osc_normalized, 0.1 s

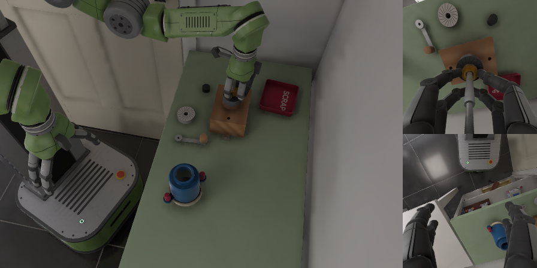R 374 -108 236, 0 0 -100, 0 100 0, 126, tips 18 -74 147, 18 74 147, -18 74 147, -18 -74 147. L 569 346 137, 0 0 -100, -8 100 0, 23, tips 18 19 146, 18 -20 146, -18 -4 141, -18 5 141. Base. Camera 824 -256 918, -29 45 -84, 85 53 0

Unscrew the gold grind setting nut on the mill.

[0.000, 0.000, 0.000, 0.000, 0.000, 0.000, -1.00, 0.000, 0.000, 0.000, 0.000, 0.000, 0.000, 0.000, 0.000, 0.000, 0.000, 0.000, 0.000, -0.014, 0.023, 0.001, 0.000, 0.001, 0.352, 0.86, 0.000, 0.000, 0.000, 0.000, 0.000, 0.000, 0.000, 0.000, 0.000, 0.000, 0.000, 0.000, 0.000, 0.000, 0.000]
